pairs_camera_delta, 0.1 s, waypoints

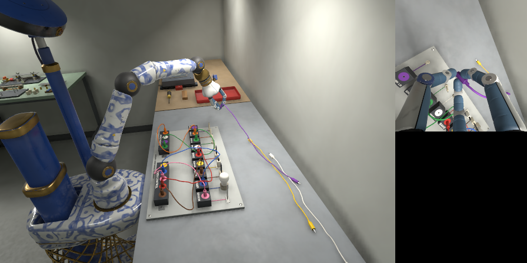R 115 -129 1187, 48 67 57, 56 27 -78, 12, tips 0 -19 146, 10 1 144, -12 -1 145. Base. Camera 702, -7 -85 -52

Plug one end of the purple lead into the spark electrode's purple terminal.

position x=-85 y=+8 z=+37 rotation rx=-21.2 ry=-7.9 rz=-15.6 grip=-12 index index_x=-17 index_y=-4 index_z=-10 middle middle_x=+21 middle_y=-2 middle_z=-11 | base forward=+0 left=-1 turn_left=+0.0
